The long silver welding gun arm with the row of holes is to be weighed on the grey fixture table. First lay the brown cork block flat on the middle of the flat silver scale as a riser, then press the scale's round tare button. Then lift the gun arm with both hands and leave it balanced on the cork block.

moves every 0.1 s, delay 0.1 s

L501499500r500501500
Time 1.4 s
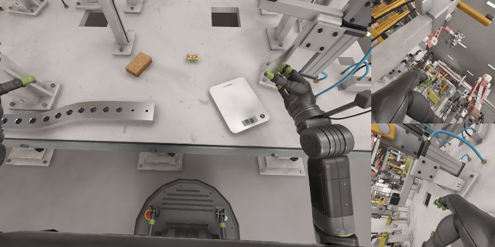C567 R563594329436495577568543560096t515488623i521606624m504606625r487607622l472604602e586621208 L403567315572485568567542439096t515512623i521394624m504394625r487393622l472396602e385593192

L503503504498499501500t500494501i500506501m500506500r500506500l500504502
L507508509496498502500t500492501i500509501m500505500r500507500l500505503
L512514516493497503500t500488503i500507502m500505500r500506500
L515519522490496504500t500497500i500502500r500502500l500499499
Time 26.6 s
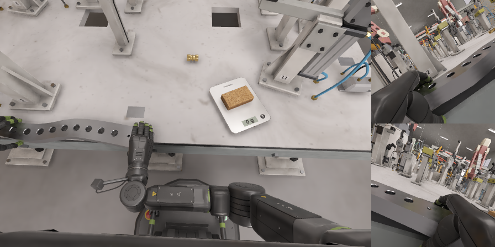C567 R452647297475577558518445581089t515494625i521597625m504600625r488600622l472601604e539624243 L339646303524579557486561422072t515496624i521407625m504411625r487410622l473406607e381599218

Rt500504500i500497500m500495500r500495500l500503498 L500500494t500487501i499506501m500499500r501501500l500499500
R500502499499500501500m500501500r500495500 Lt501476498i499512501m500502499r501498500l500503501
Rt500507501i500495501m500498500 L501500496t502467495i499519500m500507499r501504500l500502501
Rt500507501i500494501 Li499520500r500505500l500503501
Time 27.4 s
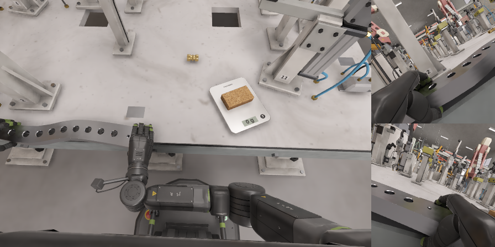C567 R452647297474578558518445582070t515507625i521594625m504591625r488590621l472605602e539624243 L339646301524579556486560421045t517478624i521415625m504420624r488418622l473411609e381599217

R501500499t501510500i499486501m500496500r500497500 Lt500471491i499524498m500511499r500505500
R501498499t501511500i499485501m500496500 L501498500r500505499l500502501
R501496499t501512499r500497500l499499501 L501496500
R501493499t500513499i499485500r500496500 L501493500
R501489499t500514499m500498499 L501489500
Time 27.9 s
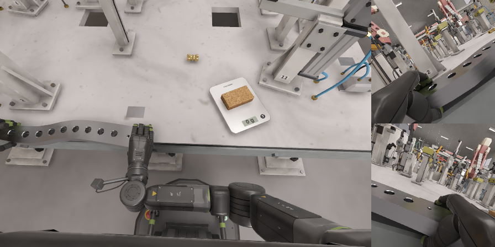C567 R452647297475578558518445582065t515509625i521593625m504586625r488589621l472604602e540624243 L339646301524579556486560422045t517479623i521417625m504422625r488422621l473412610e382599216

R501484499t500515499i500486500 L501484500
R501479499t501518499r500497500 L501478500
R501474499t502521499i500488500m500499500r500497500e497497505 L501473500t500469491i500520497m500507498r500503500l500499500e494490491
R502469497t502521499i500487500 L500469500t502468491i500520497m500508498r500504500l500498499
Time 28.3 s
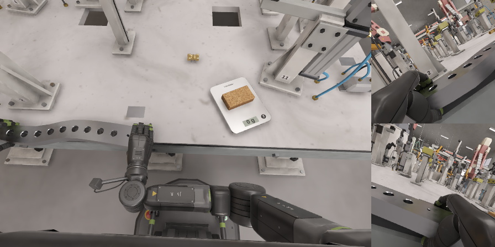C567 R453643296475578557518446582064t514508624i521590625m504585625r488586621l472603603e541624243 L340643300524579556487560421044t516481623i520419625m504424626r488423621l473414610e382598211

R502472496t502522499i500486500m500498500r500497500 L500466497
R502477497 L500471497
R501486498t502524498i500484500m500497500r500496500 L500479497m501507497r500505499l500501500
hold
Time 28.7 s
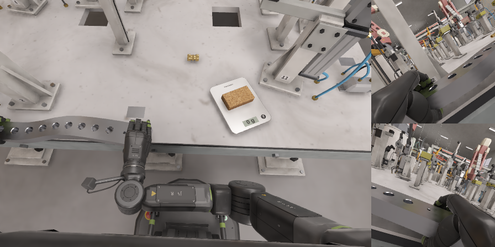C567 R453635296475578557518446582063t515509624i521590625m504585625r488585621l472603603e540623244 L340634301524579556486560421043t517480623i521419625m503424626r487423622l473412609e381595208

Rt502526498i500483500
hold
Rt502527497i500481499m500496499r500496500
R504492498t502528496 L502489498
R507487499t502529496i500480499r500495500 L505484498
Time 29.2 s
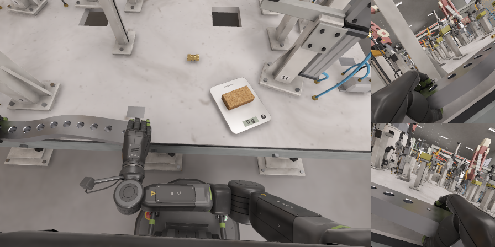C567 R453634296475578558518445582061t515510624i520590625m504584625r488585621l472603603e540623244 L340634301524579556486560421043t517480623i521419625m504424626r487423621l473413609e381595208

R511481499 L510478499
R516477500t501528496i500479499m500495499 L515473499
R524474501e514500508 L522470500
R534473502e523500509 L532470502e506497479
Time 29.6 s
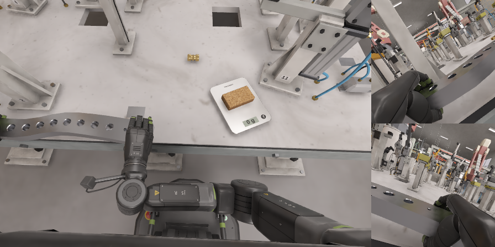C567 R457628297475578558518445582060t515512623i520590625m504584625r487585621l472603603e544624245 L344628301524580556486560421043t517480623i521419625m504424626r487423621l473413609e382594202

R545477503e534501507 L543474503e509499477
R552483504e543501504 L551480504501500500500e511500477
R556490505e549499502 L555487504e512502479
R557493505e553496499 L556491504e511501482
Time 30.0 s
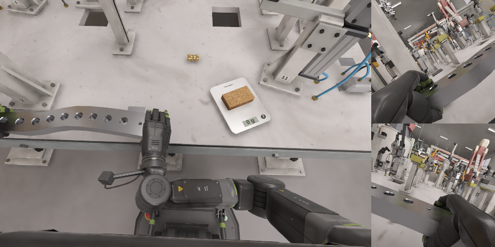C567 R474622299475578558518445582060t515512623i520590625m504584625r487585621l472603603e561624247 L361621303524580555486559421043t517480623i521419625m504424626r487423621l473413609e386593192

R557495504e555492497 L556493504e509500484
R557495504e557488496 L556493504e506498487
R557495505e557484495 L556494505e502495490
R557495506e558479493 L556494506e497491494
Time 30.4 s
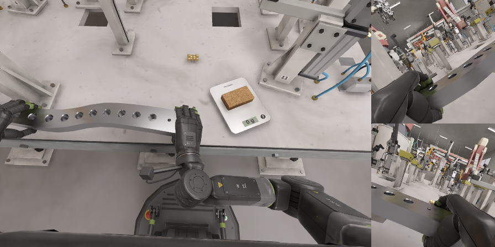C567 R494622301475578557518445582059t515512623i520590625m504584625r487585621l472603603e578621246 L380621306524580555486559421043t517480623i521419625m504424626r487423621l473413609e388593187

R557495505500501500500e556475491 L555493507e489486501
R557495503e555470488 L555493509502501500500e478478510
R550495502501502500500e547471487 L549493509502502500500e468468521
R539495501e534475489 L537492508e460454532
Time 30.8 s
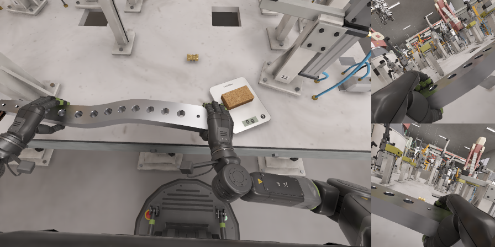C567 R518621304475578558519445581059t515512623i520590625m504584625r487585621l472603603e605608240 L405621310525580555485559421043t517480623i521419625m504424626r487423621l473413609e379582189

R529495501e524479491 L528492506503501500500e458445544
R525495500500501500500t500527497i501479499e521481493 L525492505e468454547
R526496500e519480493 L526494505501501501500
R527496501500501500500e521479493 L527493506
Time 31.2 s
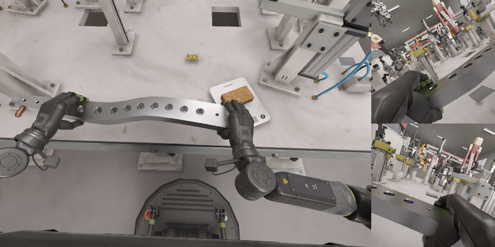C567 R528622305476577559520444581060t515512623i520590625m504584625r487585621l472603603e612602238 L415621312526579556485561422043t517480623i521419625m504424626r487423621l473413609e367566202

R528496501500501500500e521476492 L528493506502501500500e490487542
R528495501500501500500e520475492 L527493506502501500500e495497536
R528494502501501500500e519474492 L526493507e500511524
R530495502e518472492 L528493508502501501500e506526514
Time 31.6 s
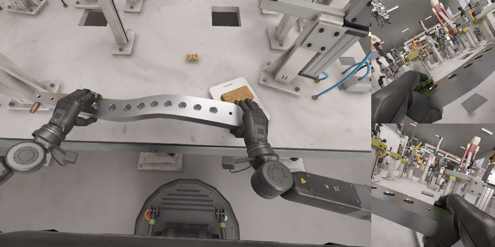C567 R540621306477577560522444580060t514512623i521590625m504584625r487585621l472603603e622591233 L427621315527579556483561422043t517480623i521419625m504424626r487423621l473413609e363561220

R533496503501501500500e518469491 L531493509e509535511
R535496503e517467490 L533493510502502500500e511535514
R541496505500501500500e517462488 L539493512e515538519
R548495507500502500500e518457487 L547492515502502500500e521544526
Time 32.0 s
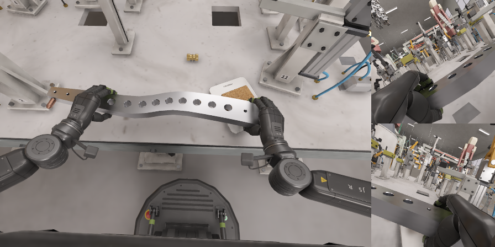C567 R552621308478576561523443579060t515512623i521590625m504584625r487585621l472603603e629579229 L439621319527578556482561423043t517480623i521419625m504424626r487423621l473413609e367576224

R555495509501502499500e517454486 L554491518502503500500e527547533
R556495509501502499500e514456487 L556491518503503500500e531545536
R556495509501502500500e510459489 L556491518503503499500e534541537
R555495509501502500500e507463490 L555491518503503499500e538536538
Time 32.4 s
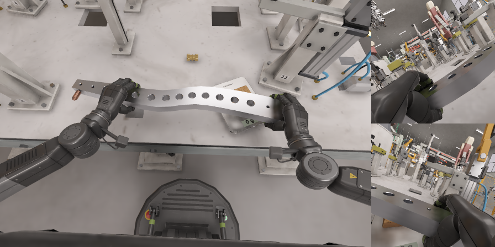C567 R572622312480576562525443578060t515512623i521590625m504584625r487585621l472603603e635563223 L460621327528578556480562424043t517480623i521419625m504424626r487423622l473413609e378595238

R555495508501502500500e505465491 L555491518503503499500
R554495508501502500500 L555490518503503499500
R554496509501502499500 L554492518503503499500
R554499510501502499500 L554494518
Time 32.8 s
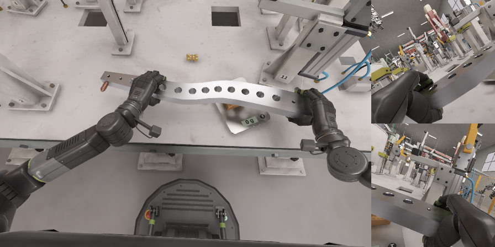C567 R593622317482575564528442576060t515512623i521590625m504584625r487585621l472603603e636552220 L481622335531577556477563426043t517480623i521419625m504424626r487423622l473413609e394607251

R546504509 L546500514502502499500
R536509507 L535504510
R521512503 L520508505
R511512501 L511508502
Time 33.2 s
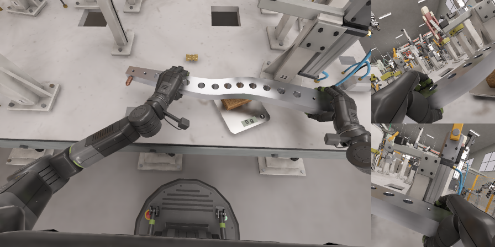C567 R609627321482575564529441576060t515512623i521590625m504584625r487585621l472603603e635553220 L498626340531577556476563426043t518480623i521419625m504424626r487423621l473413609e407613257

R505510498 L504507500e512509493
R502507498 L501504499e508507493
R501504498 L500501498e505504495
R500502498 L499498499e503502498
